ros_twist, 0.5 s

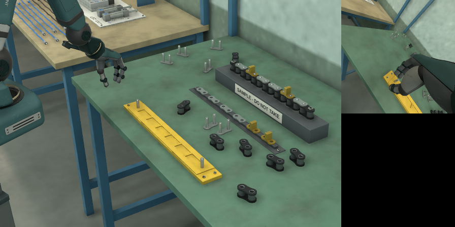R 466 -1 130, 0 0 -100, 100 -4 0, 29, tips 15 25 124, 21 69 125, 4 69 125. Base. Camera -610 -1281 950, 63 60 -50, 67 -74 -5

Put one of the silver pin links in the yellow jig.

twist: {linear: {x: -0.001, y: 0.003, z: 0.000}, angular: {x: 0.00, y: 0.00, z: 0.00}}
gripper: {position: 0.029}
thumb: {thumb_x: 0.000, thumb_y: 0.000, thumb_z: 0.000}
index: {index_x: 0.000, index_y: 0.000, index_z: 0.000}
middle: {middle_x: 0.000, middle_y: 0.000, middle_z: 0.000}
cmd_vel: {linear: {x: 0.000, y: 0.000}, angular: {z: -0.080}}
